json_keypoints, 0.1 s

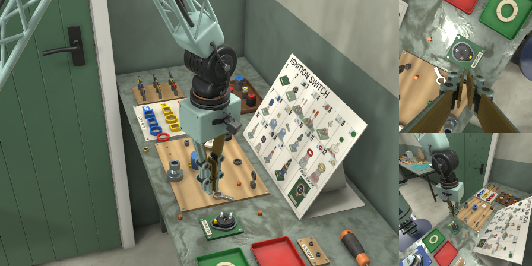R 647 303 113, 0 2 -100, -93 -36 0, 7. Base. Camera 348 -676 938, 23 80 -55, 96 -28 -2
{"arm": {"points": [647.3, 300.8, 233.1, 659.2, 307.6, 113.1, 634.5, 297.9, 113.1]}, "base": [0.0, 0.0, 0.000]}

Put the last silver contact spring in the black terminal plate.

{"arm": {"points": [664.6, 261.6, 209.5, 676.8, 262.6, 89.5, 652.4, 260.1, 89.5]}, "base": [-0.1, 0.0, 0.000]}
